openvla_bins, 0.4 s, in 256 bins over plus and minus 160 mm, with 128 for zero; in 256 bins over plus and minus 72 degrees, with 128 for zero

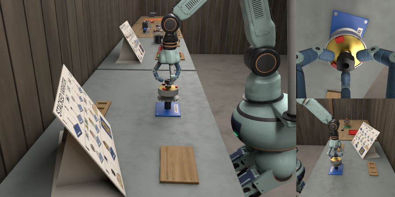R 88 -70 1211, 0 93 36, 94 12 -31, 43, tips 0 -30 132, 26 14 132, -26 15 133. Base. Camera 512, 0 -93 -37

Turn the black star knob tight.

128 128 128 128 128 128 59 128 133 128 124 126 128 132 125 128 128 128 128
